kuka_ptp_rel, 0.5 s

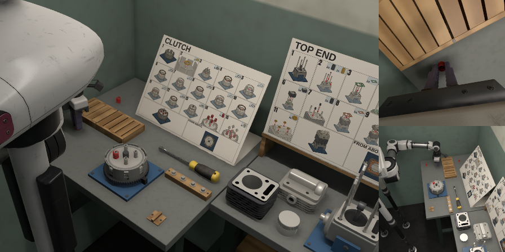R joints -85 83 97 106 -82 -85 5, 649 257 823, 0 0 -100, -44 -90 0, 16. Torso joints 651. Base. Camera -182 -522 1643, 74 33 -59, 45 -89 6

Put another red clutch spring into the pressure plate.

PTP_REL {A1 -0.12, A2 1.78, A3 -1.69, A4 4.27, A5 -1.87, A6 -1.57, A7 -6.55}
GRIP(0.2)
